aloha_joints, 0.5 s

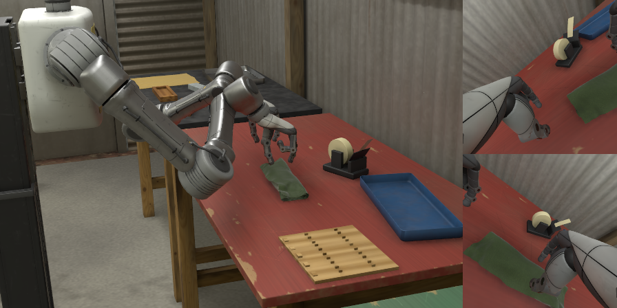R joints 39 17 -53 104 8 -96 67, 621 -15 75, 0 0 -100, 100 -7 0, 24, tips 14 23 134, 16 79 136, 7 47 80, -11 44 71. L joints 25 23 -25 110 14 -87 33, 645 203 75, 0 0 -100, -100 7 0, 24, tips 14 -22 134, 16 -79 135, 7 -47 80, -11 -44 71. Torso joints 750. Base. Camera 49 -1749 680, 23 92 -31, 97 -25 -4
[0.433, 0.410, -0.439, 1.913, 0.242, -1.526, 0.583, 0.23, 0.014, -0.022, 0.134, 0.016, -0.079, 0.135, 0.007, -0.047, 0.080, -0.011, -0.044, 0.071, 0.685, 0.289, -0.916, 1.815, 0.132, -1.680, 1.177, 0.23, 0.014, 0.023, 0.134, 0.016, 0.079, 0.136, 0.007, 0.047, 0.080, -0.011, 0.044, 0.071, 0.750, 0.000, 0.000, 0.000]

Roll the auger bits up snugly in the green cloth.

[0.433, 0.410, -0.439, 1.913, 0.242, -1.527, 0.583, 0.23, 0.014, -0.022, 0.134, 0.016, -0.079, 0.135, 0.007, -0.047, 0.080, -0.011, -0.043, 0.071, 0.683, 0.293, -0.914, 1.819, 0.134, -1.678, 1.175, 0.23, 0.014, 0.022, 0.134, 0.016, 0.079, 0.136, 0.007, 0.047, 0.080, -0.011, 0.044, 0.071, 0.750, 0.000, 0.000, 0.000]
